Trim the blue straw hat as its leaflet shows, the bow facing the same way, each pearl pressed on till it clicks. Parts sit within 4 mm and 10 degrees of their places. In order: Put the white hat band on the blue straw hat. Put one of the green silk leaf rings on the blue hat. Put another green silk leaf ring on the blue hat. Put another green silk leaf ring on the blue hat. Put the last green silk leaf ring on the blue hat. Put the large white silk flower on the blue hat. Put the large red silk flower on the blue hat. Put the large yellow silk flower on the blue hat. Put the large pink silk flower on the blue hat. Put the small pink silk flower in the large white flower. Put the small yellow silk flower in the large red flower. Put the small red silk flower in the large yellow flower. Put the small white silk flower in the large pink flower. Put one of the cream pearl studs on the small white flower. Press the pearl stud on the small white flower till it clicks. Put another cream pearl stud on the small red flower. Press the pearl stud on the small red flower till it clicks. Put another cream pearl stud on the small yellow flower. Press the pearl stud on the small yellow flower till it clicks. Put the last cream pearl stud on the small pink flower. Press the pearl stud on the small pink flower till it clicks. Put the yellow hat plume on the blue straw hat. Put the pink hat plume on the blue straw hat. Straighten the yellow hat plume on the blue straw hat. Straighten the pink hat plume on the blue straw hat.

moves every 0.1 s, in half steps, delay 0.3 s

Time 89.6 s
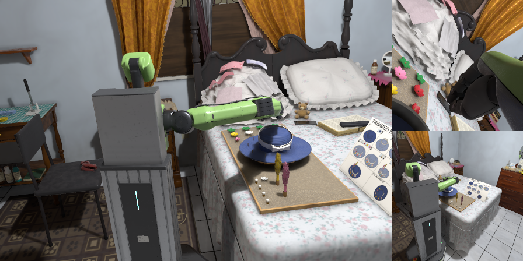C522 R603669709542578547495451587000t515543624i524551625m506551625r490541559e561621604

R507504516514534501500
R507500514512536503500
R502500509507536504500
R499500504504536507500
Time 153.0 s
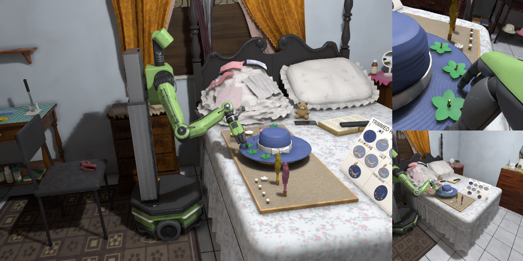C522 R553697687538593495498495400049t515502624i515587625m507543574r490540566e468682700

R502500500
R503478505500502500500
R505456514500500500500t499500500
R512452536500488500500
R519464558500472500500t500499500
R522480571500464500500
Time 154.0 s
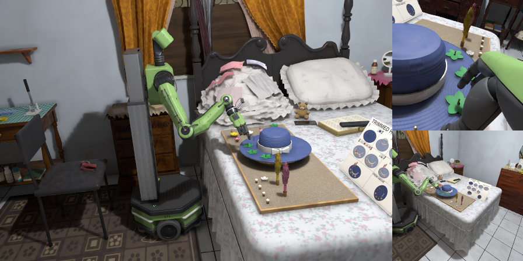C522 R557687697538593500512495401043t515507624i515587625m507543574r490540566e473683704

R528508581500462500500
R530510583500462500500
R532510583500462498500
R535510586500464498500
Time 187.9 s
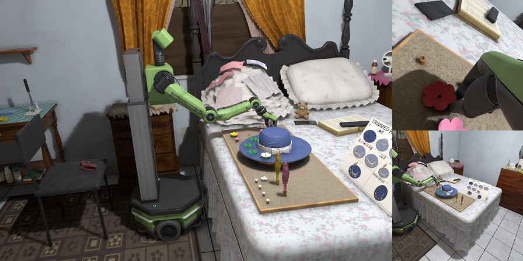C522 R603711769500600500600500506000t515543624i517554626m507544568r490541560e507677759

R495470523500494500500
R496484518500494502500i501495498
R500494510t501505498
Ri500495498
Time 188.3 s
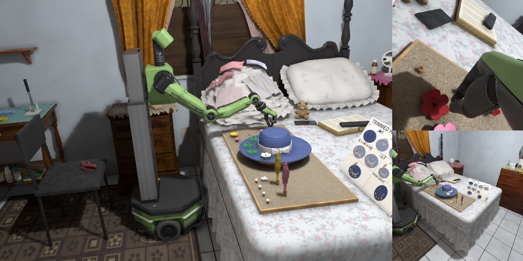C522 R602704770501600500600499507000t515543624i517554626m506544568r490541560e508676759

hold
hold
Rt500498500i500501500m500500501r500500501
Rt500482502i499517502m500500502r500499503
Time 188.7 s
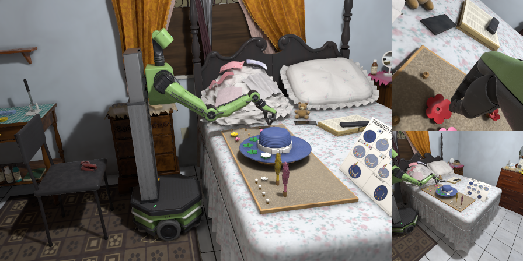C522 R602701773500600500600500510000t515543624i516554625m507544568r490541560e508675761

Rt500468501i499530501m500500505r500499505
Rt500467500i499531500m500499504
Rm500499503r500500503
Rm500500502
Ri500502499
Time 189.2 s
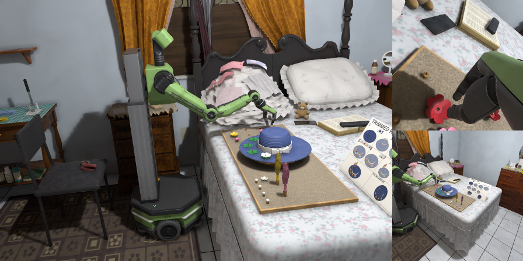C522 R602701773500600500600500510013t515528626i515568627m507544571r490540563e508675761

hold
hold
hold
R501498502504504499500
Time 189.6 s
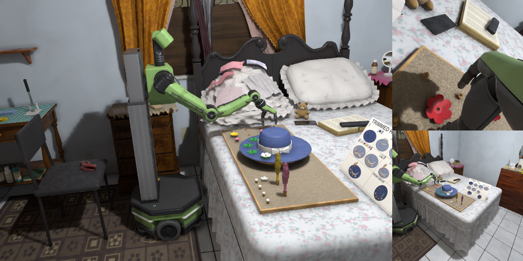C522 R602701773500600500600500510044t515506625i515588626m507543574r490540566e508675761

R502494509508508500500
R504498511510512500500
R504504509512514501500
R503516505510512500500
R500526502506508499500
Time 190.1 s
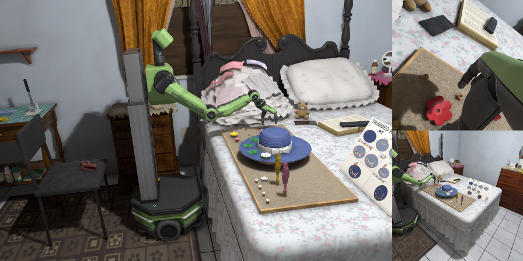C522 R602701773500600502600500507045t515506625i515588625m507544574r490540566e508675761

R500524502
R500512500
hold
hold
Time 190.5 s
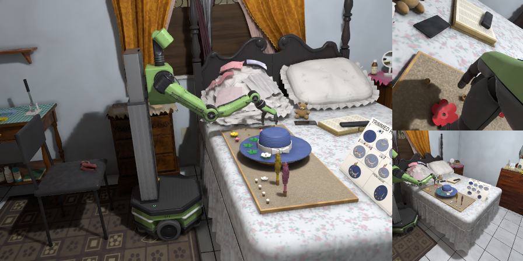C522 R602703775500600509600500499045t515506625i515588625m507544574r490540566e508675761

R500522498
R500540498
R499546498
R500534500
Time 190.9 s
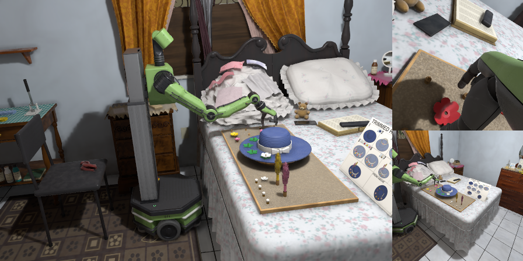C522 R602704775501600509600499499045t515506625i515588625m507544574r490540566e508676761

R500520500
hold
hold
hold
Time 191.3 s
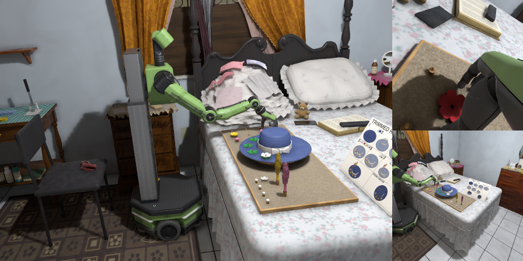C522 R602712775500600509600500498045t515506625i515588625m507544574r490540566e506677761

R500504500
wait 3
Rt500507500i500491500
Rt500511500i500488500
Ri500488500
Rt500510500i500488500
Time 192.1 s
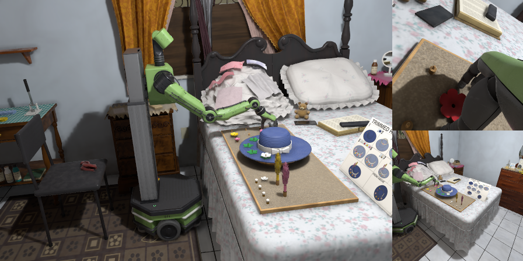C522 R602712775501600509600500498045t515506625i515588625m507544574r490540566e506678761

Rt500509500i500488500
Rt500509500i500488500
Rt500501499i500498499
Rt501504499i501496499m500500497r500500497
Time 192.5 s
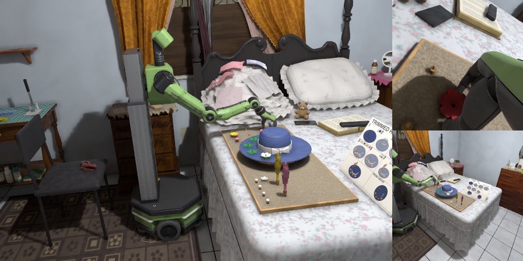C522 R602712775500600509600500498029t515514625i515574625m507544574r490540566e506678761

hold
Rt501509499i501492499m500500497r500500497
Rm500500497r500500497
Rt500508499m500500497r500500497
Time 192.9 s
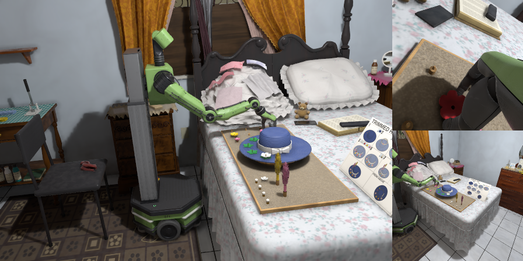C522 R602712775500600509600500498027t515515625i515570625m507544574r490540566e506678761

Rm500500497
R500500500t500506500i501494499m500500497r500501498
R500492500t500505500
R500470500t500504500i500495499m500500499r500501500
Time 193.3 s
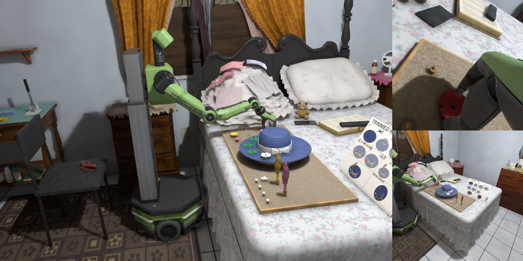C522 R602712775501600509600499498025t515517624i515570626m507544570r490541561e506678761

R500442500m500500501
R501416496500502500500r500500501
R502400490500504500500
R503394478500506502500m500500501
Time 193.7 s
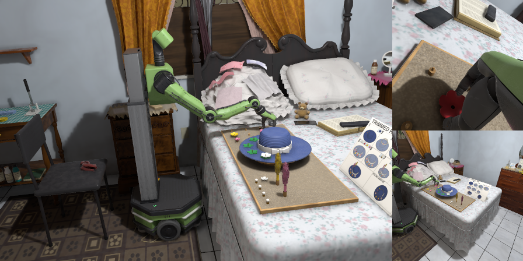C522 R602710775500600509600500498025t515517625i515569626m507544567r490541560e506677761

R502396466500510502500r500500501
R504406448500516500500
R504418429500520500500
R506434413500526500500
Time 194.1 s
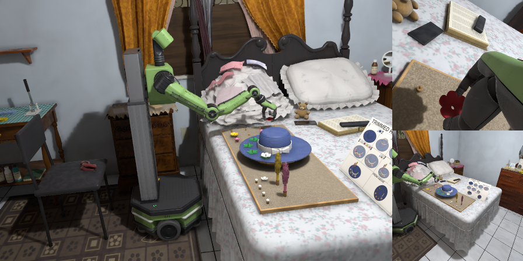C522 R602691773501600509600500496024t515517625i515569626m507544568r490541560e511672760

R507452401500528500500
R507472393500530502500
R506484388500532502500
R502494385500532500500
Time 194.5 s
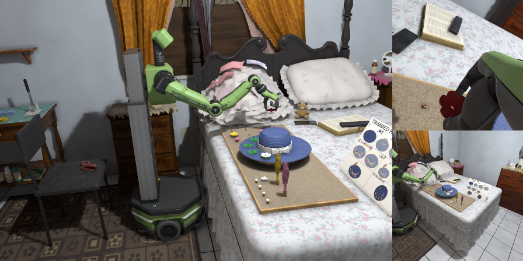C522 R603673759502600509598500482024t515517625i515569626m507544568r490542561e516664753

R496498384500532500500i501496499m500500501
R488500384500532500500
R479498386498532500500
R468500390498534500500
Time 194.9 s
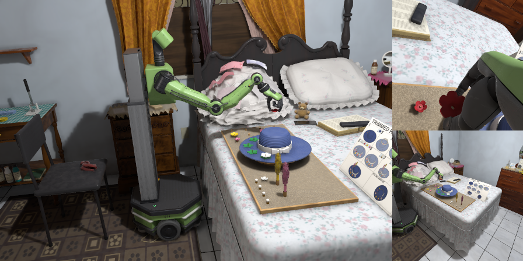C522 R604668737503600509592500461024t515517625i515569626m507544568r490542561e517660742

R457498393500536500500
R450498398500536500500
R444498405500536500500
R441500412500538500500
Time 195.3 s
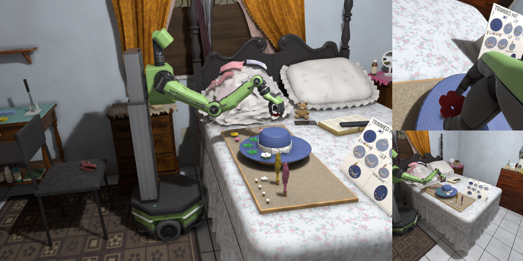C522 R600668715506600508581500441024t515517625i515568625m507544569r490542561e515659730

R436500421500538500500
R434500429500538502500
R435502435500538502500
R438506440500538502500
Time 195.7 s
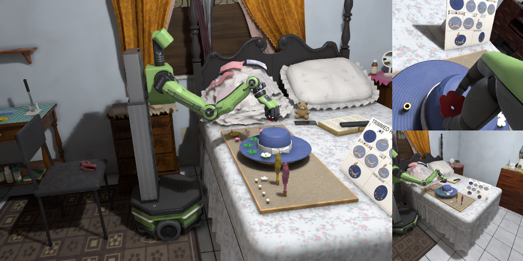C522 R590667695508600506562500422024t515517625i515568625m507544569r490542561e509660718

R439512443500538502500
R443518446500538502500
R446524448500536500500
R449532453500536500500
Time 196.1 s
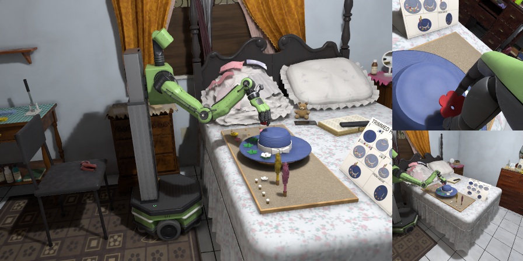C522 R577667682509600504539500408024t515517625i515568625m507544569r490542561e502662709

R453544456500538500500
R458560461500536502500
R465578467500532502500
R474580478500524500500
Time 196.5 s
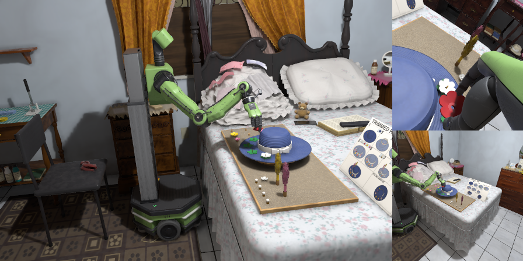C522 R566671672510600501514500401024t515517625i515568625m507544569r490542561e495663702

R486570489500514500500
R495546497
R498524500
R498508500500500500500
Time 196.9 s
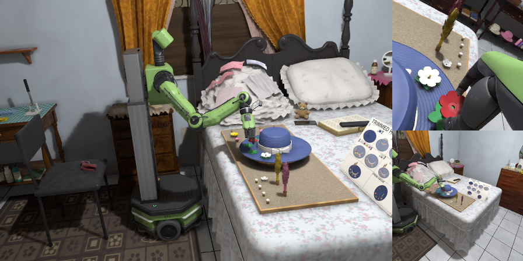C522 R559685665509600499491500400024t515517625i515568625m507544569r490542561e489667699

R500502500
hold
R500504500
R500508500
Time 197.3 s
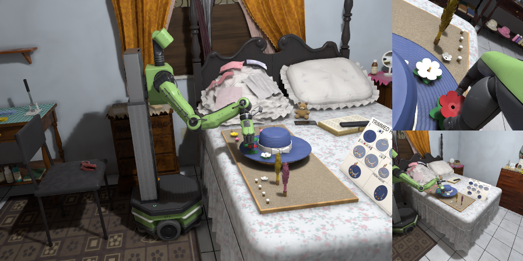C522 R558691664509600499489500401024t515517625i515568625m507544569r490542561e487669700

R500510502
hold
hold
hold
hold
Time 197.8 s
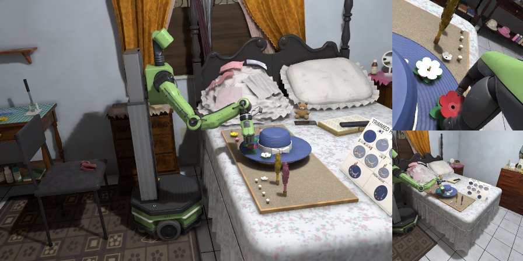C522 R558691664509600499489500401024t515517625i515568625m507544569r490542561e487669700

R502504500
R502510500
R500516500
R500520500
R500520500500498500500
hold
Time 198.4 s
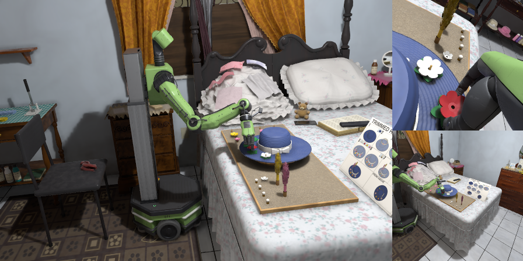C522 R558692665509600499489500401024t515517625i515568625m507544569r490542561e487670700

hold
R500502500
Rt502504500i500497500
Rt501503500i500498500
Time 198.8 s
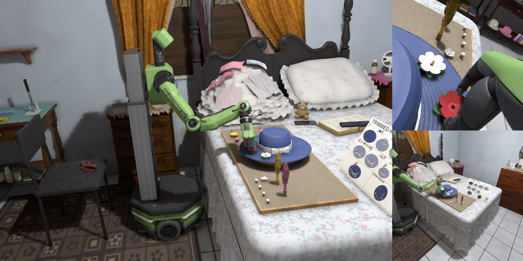C522 R558695665509600499490500401024t515517625i515568625m507544569r490542561e486671700

Rt500501500i500499500
Rt499499500i500500499
Rt499497500i500502500
Rt499496500i500503500
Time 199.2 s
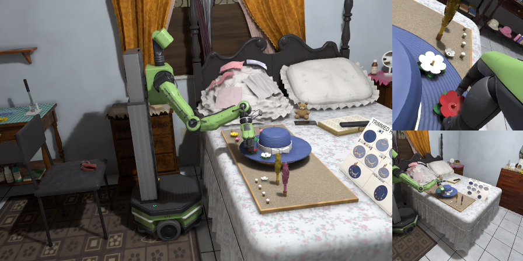C522 R558695665509600499490500401024t516517625i515569626m507544569r490542561e486671700

Rt500495500i500504500
Rt500489500i500514500m500500502r500499502
Rt500491500i500515500m500500503r500499503
Rt500495499m499500504r500499504
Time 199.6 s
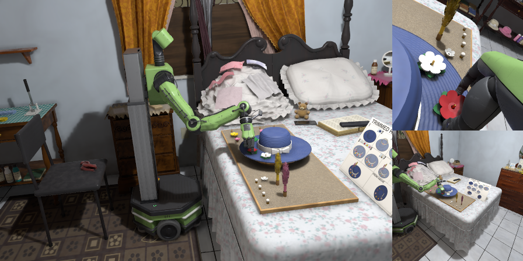C522 R558695665509600499490500401028t515514625i515571625m507544569r490542561e486671700

hold
R500498502i500502500
R501478502m500500501
R501456506498496500500
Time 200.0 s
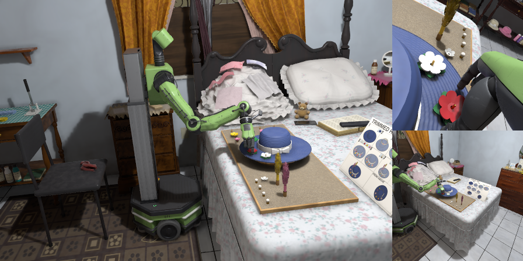C522 R558695665509600499490500401044t515505624i515586625m506543573r490540565e486671700

R502454517492484498500
R500468533488472499500
R498480543486466499500
R497484549488466499500
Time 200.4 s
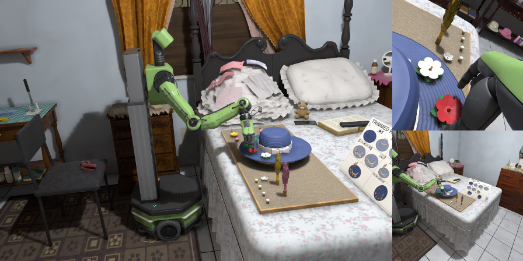C522 R558689666510600498492499400045t515506624i515587625m506543574r490540566e487670700

R495490556487464501500
R492494562489464504500
R490500568491464504500
R489504573493464504500
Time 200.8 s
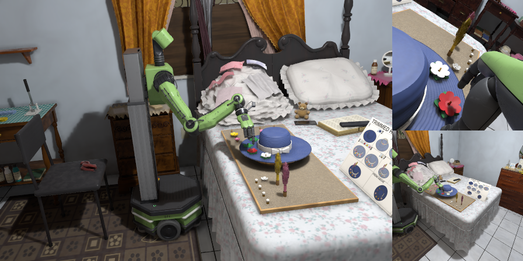C522 R558685674511599491515490402045t515506624i515587625m506543574r490540566e482672699

R490510580495464505500
R489514584497464505500
R490518588501464506500
R491518590501464506500
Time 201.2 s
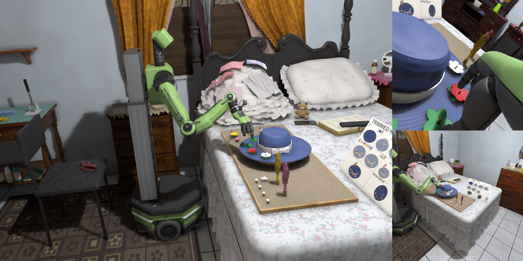C522 R556684688512599488540484410045t515506624i515587625m506543574r490540566e477677700

R491520592503462507500
R491520592503462507500
R491522592505464505500
R489522592505464505500
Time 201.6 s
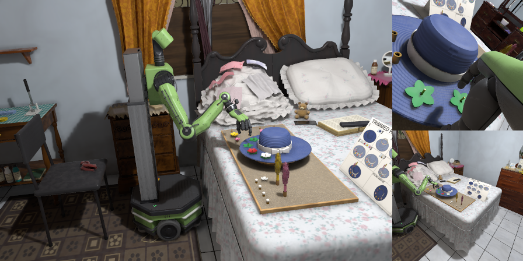C522 R553687705511599490563486424045t515506624i515587625m506543574r490540566e475684706

R487524589503464505500
R487524589503462505500
R488524588503462505500
R488524588503462505500
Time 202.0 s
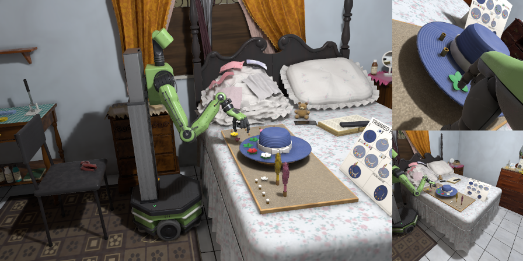C522 R551691723509599495581490442045t515506624i515587625m506543574r490540566e473692717

R484524585503462505500
R484524585501462502500
R482522584502464500500
R483526580502466500500
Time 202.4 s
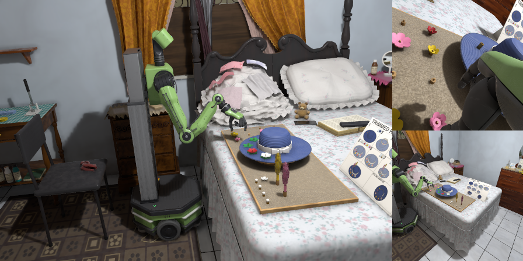C522 R548695741506600498594494466045t515506624i515587625m506543574r490540566e471698730

R488540561502474500500
R491556537502484500500
R496556518500492500500
R498544508500496500500
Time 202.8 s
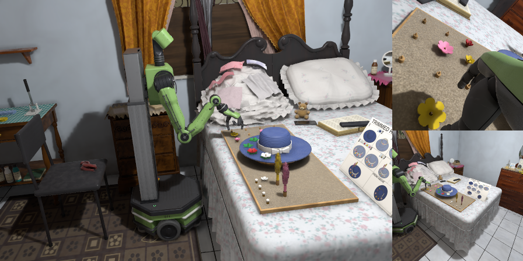C522 R545700757506600501599494490045t515506624i515587625m506543574r490540566e466703745

R500526502
hold
hold
hold
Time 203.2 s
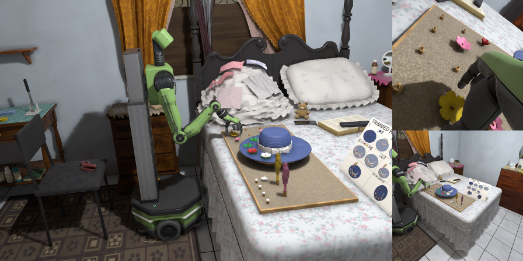C522 R544709760505600501600495496045t515506624i515587625m506543574r490540566e459705749

Rt500510501i500492500
R498500500t500513501i500488500
Rt500512500i500489500
R500502500t500509500i500488500
Rt500508500i500488500
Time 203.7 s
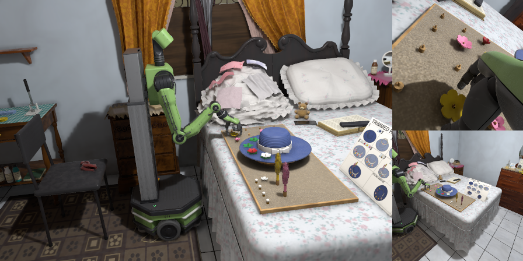C522 R544710760505600501600495496039t515510624i515583626m506543574r490540566e458705749

Rt500498500i500498500
Rt501501499i501497499m500500498r500500499
Rt501502499m500500497r500500497
Rt500508499i500493499m500500497
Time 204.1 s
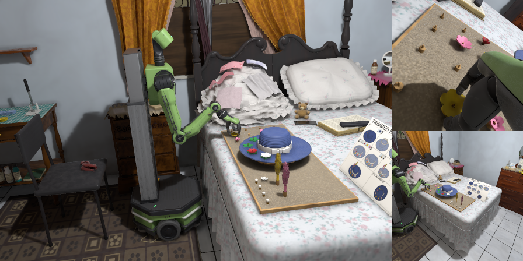C522 R544710760505600501600495496025t515518625i515573626m506543574r490540566e458705749

Rm500500497r500500497
R500500500m500500497r500501498
R500494500t500505499r500501498
R500486498500502500500
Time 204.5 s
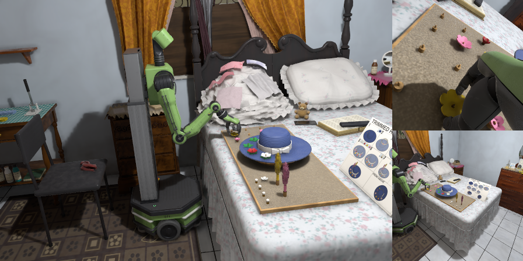C522 R544710760505600501600495496025t515518624i515572626m506543571r490540563e458705749

R504466491500506500500
R511448480500510500500
R524446460500520500500
R535456440500530500500
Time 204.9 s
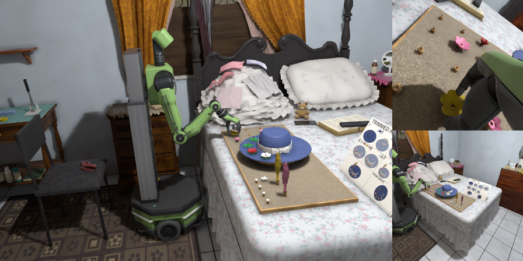C522 R544708760505600502600495495024t515519624i515572626m506543569r490541561e459705749

R542468428500536500500
R543476424500536500500
R539482423500536500500t501506500
R535486420500536500500
